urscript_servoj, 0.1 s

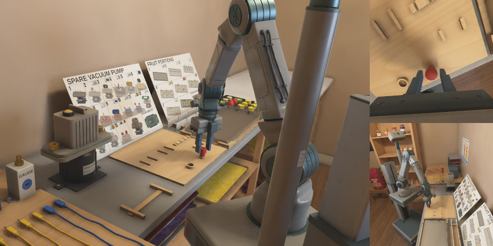R joints -21 24 -24 123 17 36 -26, 467 1 49, 0 1 -100, 18 -98 -1, 37. Torso joints 449. Base. Camera -482 594 563, 82 -44 -35, -44 -89 9
servoj([-0.3600, 0.4107, -0.4216, 2.1532, 0.2913, 0.6306, -0.4498])
rq_move(168)
set_torso([0.449])
set_base([0.000, 0.000, 0.0000])

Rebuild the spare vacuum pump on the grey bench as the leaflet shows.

rq_move(254)
set_base([0.000, 0.000, 0.0001])
